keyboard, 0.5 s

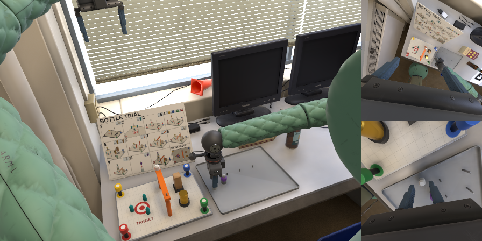R 64 797 755, -1 100 0, -9 0 100, 37. L -253 171 805, 0 100 0, 89 0 46, 110. Base. Camera 1585, -5 54 84, 100 10 0

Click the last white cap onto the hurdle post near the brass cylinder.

R> d1 f26 w1
